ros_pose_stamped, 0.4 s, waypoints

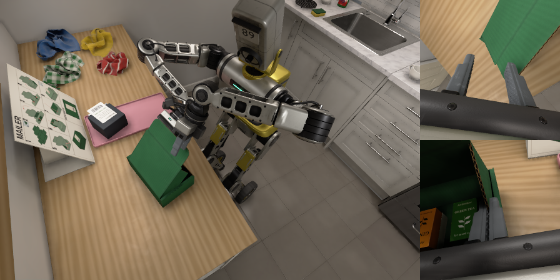R 482 -105 104, 92 0 -39, -1 -100 -2, 2. L 484 82 261, 48 0 -88, -84 -28 -46, 43. Base. Camera 700 410 864, -43 -39 -81, -75 66 7
right_pose: {position: {x: 0.4824, y: -0.1051, z: 0.1035}, orientation: {x: -0.835, y: 0.009, z: -0.550, w: 0.005}}
right_gripper: {position: 0.0017}
left_pose: {position: {x: 0.4841, y: 0.0823, z: 0.2608}, orientation: {x: -0.774, y: 0.582, z: -0.200, w: 0.149}}
left_gripper: {position: 0.0431}
base: {forward: 0.0000, left: 0.0000, turn_left: 0.000}

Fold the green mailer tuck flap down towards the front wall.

right_pose: {position: {x: 0.4830, y: -0.1055, z: 0.1032}, orientation: {x: -0.835, y: 0.010, z: -0.551, w: 0.004}}
right_gripper: {position: 0.0000}
left_pose: {position: {x: 0.4902, y: -0.0042, z: 0.2537}, orientation: {x: -0.698, y: 0.680, z: -0.161, w: 0.161}}
left_gripper: {position: 0.0437}
